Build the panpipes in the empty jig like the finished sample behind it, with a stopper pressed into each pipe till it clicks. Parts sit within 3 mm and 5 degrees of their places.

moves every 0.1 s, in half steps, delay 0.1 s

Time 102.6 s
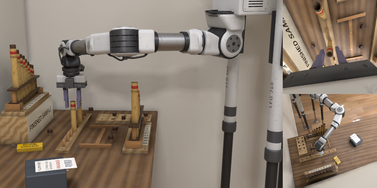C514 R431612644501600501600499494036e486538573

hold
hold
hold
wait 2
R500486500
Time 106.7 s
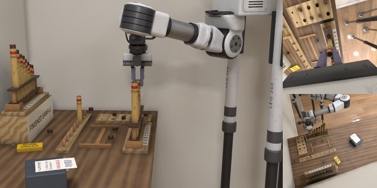C514 R495592650500600501600500494019e496520560

R500524500
R500540500
R500550502
R500548500
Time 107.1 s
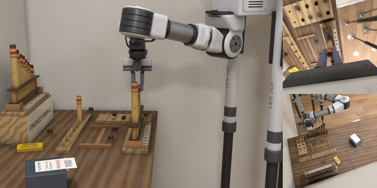C514 R495600650501600501600499494019e494524561

R500538500
R500534500
R500534500
R500532500
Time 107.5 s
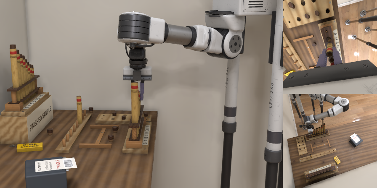C514 R495608650501600501600499494019e493528562

R500524498
R500512498
R500504500
hold
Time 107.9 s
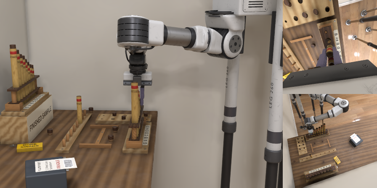C514 R495611649501600501600500494019e492530562

hold
R500502500500500500514
hold
hold
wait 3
